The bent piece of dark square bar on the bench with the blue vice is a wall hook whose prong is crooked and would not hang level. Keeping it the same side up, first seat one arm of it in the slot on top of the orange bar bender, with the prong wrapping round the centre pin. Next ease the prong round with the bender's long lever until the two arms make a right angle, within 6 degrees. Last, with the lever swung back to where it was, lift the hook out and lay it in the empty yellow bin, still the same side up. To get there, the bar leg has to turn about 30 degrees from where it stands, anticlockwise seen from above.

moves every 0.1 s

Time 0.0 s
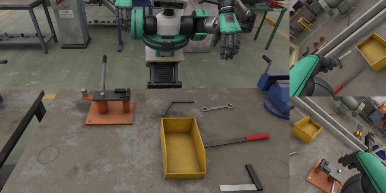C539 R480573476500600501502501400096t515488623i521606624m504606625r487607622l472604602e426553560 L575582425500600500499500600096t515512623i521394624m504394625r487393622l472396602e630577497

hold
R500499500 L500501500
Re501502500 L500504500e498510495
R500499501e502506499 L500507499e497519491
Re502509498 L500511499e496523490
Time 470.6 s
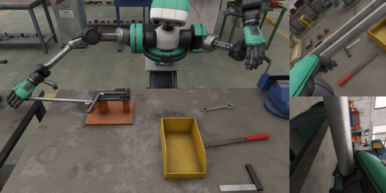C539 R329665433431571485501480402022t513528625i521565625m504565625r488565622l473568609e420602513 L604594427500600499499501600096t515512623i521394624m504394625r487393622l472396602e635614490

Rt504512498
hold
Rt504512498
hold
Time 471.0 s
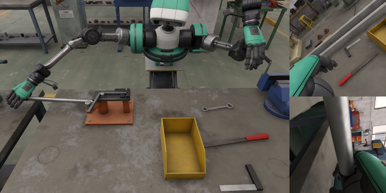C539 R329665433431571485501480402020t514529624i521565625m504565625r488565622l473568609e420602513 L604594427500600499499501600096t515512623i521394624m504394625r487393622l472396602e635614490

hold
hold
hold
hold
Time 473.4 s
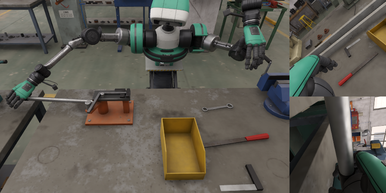C539 R329664432430570484502480402021t516529624i521565625m504565625r488565622l473568609e419603513 L604594427500600499499501600096t515512623i521394624m504394625r487393622l472396602e635614490

R512501482
hold
R512501482
hold
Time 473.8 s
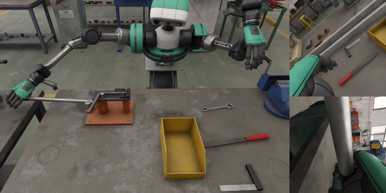C539 R329664432430570484502479402021t516528624i521565625m504565625r488565622l473568609e419603514 L604594427500600499499501600096t515512623i521394624m504394625r487393622l472396602e635614490

R512501482t501512498
hold
hold
hold
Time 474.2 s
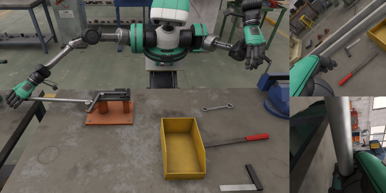C539 R329664432430569484501479402022t516528624i521565625m504565625r488565622l473568609e419604514 L604594427500600499499501600096t515512623i521394624m504394625r487393622l472396602e635614490

hold
R500504495501500500500r500501500
hold
Rt498511498
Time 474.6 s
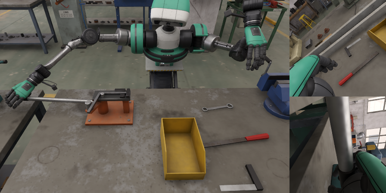C539 R328664432430568479505475403018t517531624i521565625m504565625r488566622l473568609e416606517 L605595426500600500498500600096t515512623i521394624m504394625r487393622l472396602e635614490

Rt498508499
R503502493t499507499 L498502496
R503502494504504501500 L498502496
R503502493506505502500t501505499
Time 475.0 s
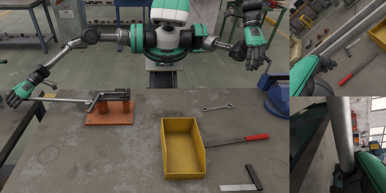C539 R328665433431570481503477403017t514533624i521565625m504565625r488566622l473568609e418604516 L604595426500600500499500600096t515512623i521394624m504394625r487393622l472396602e635614490

R503501492506506502500
R503500490t502503500
Rt502502500
R504500490t501501500
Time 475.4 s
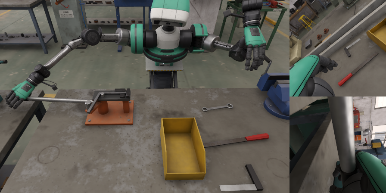C539 R328665433430570486501481402018t515532624i521565625m504565625r488566622l473568609e419603513 L604595426500600500499500600096t515512623i521394624m504394625r487393622l472396602e635614490

hold
Rt501502500
hold
Rt501503500
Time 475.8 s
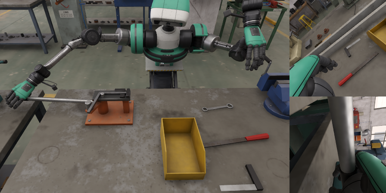C539 R328665433430570485501481402021t515529625i521565625m504565625r488566622l473568609e419603514 L604595426500600500499500600096t515512623i521394624m504394625r487393622l472396602e635614490

R505501491
hold
Rt502503499
R505501490503503500500
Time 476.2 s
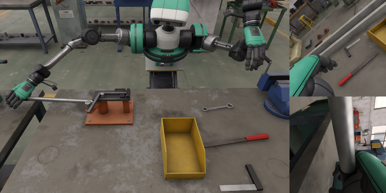C539 R328665433430570485501480402021t515528625i521565625m504565625r488566622l473568609e419603514 L604595426500600500499500600096t515512623i521394624m504394625r487393622l472396602e635614490

hold
Rt502504500
Rt502505500
hold
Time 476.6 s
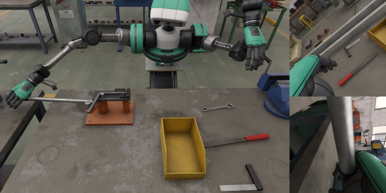C539 R328665433430570485502481402023t515527624i521565625m504565625r488566622l473568609e420603513 L604595426500600500499500600096t515512623i521394624m504394625r487393622l472396602e635614490

Rt502506500
hold
R505501490t502506499
Rt502507499
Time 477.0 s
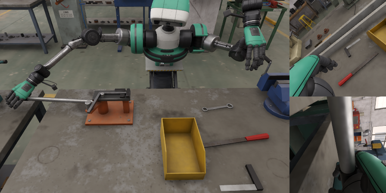C539 R328665433430570485502481402022t515528625i521565625m504565625r488566622l473568609e420603513 L604595426500600500499500600096t515512623i521394624m504394625r487393622l472396602e635614490

hold
hold
hold
hold
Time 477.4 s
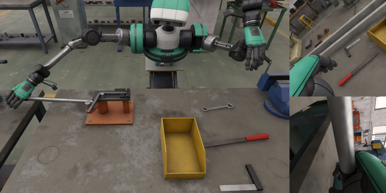C539 R328665433430570485502481402021t515529624i521565625m504565625r488566622l473568609e420603513 L604595426500600500499500600096t515512623i521394624m504394625r487393622l472396602e635614490

hold
hold
hold
R506501489
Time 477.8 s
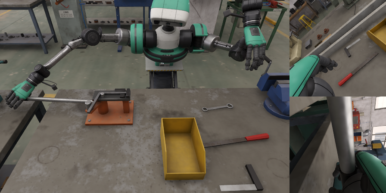C539 R328665433430570485502481402021t515529624i521565625m504565625r488566622l473568609e420603512 L604595426500600500499500600096t515512623i521394624m504394625r487393622l472396602e635614490

hold
hold
hold
hold
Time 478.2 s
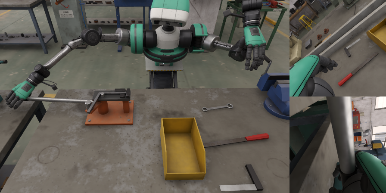C539 R328665433431570485502481402021t514529624i521565625m504565625r488566622l473568609e420603512 L604595426500600500499500600096t515512623i521394624m504394625r487393622l472396602e635614490

Rt503506500
hold
hold
hold
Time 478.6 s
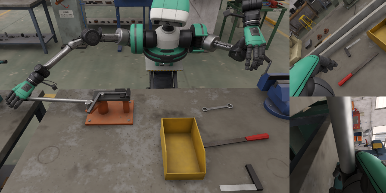C539 R328665433431571485502481402021t514529625i521565625m504565625r488566622l473568609e420603512 L604595426500600500499500600096t515512623i521394624m504394625r487393622l472396602e635614490

R506501488
hold
hold
hold
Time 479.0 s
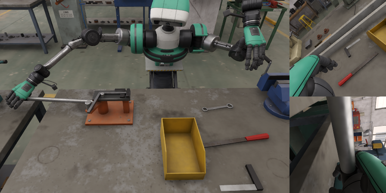C539 R328665433431571485502481402021t514529625i521565625m504565625r488566622l473568609e420603512 L604595426500600500499500600096t515512623i521394624m504394625r487393622l472396602e635614490

Rt503506499
R506500488
hold
hold
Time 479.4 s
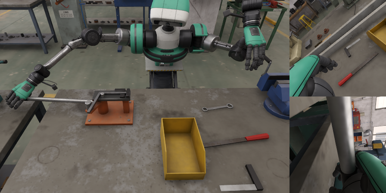C539 R329665433431571485502481402020t515530624i521565625m504565625r488566622l473568609e420603512 L604595426500600500499500600096t515512623i521394624m504394625r487393622l472396602e635614490

R506500488
hold
hold
Rt502504500
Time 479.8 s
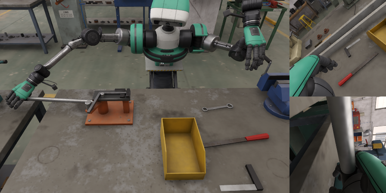C539 R329665433431571485502481402020t515530624i521565625m504565625r488566622l473568609e420603512 L604595426500600500499500600096t515512623i521394624m504394625r487393622l472396602e635614490

hold
hold
R506501488
hold
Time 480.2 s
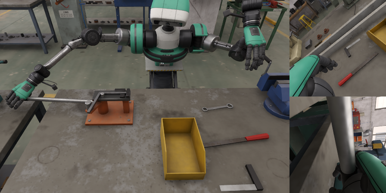C539 R329665433431571485502481402021t514529625i521565625m504565625r488566622l473568609e420603512 L604595426500600500499500600096t515512623i521394624m504394625r487393622l472396602e635614490

hold
R506500487t503505499
hold
hold
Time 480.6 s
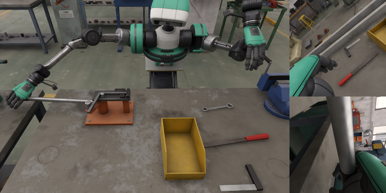C539 R329665432431571485502481402021t514529624i521565625m504565625r488566622l473568609e420603512 L604595426500600500499500600096t515512623i521394624m504394625r487393622l472396602e635614490

R506501488502504502500
hold
R506501488
Rt503505500
